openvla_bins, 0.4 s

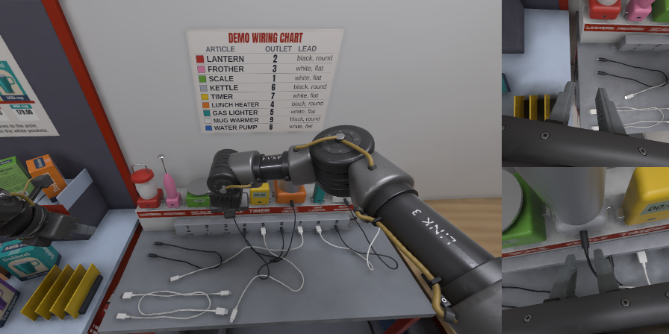R -67 139 718, -4 35 94, 100 -6 6, 24. L -429 160 543, 10 40 91, 98 11 -16, 30. Base. Head -3 36. Camera 695, 0 -81 -59

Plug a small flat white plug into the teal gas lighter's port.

135 153 98 129 55 75 56 128 128 128 128 128 128 69 128 128 128 128 128
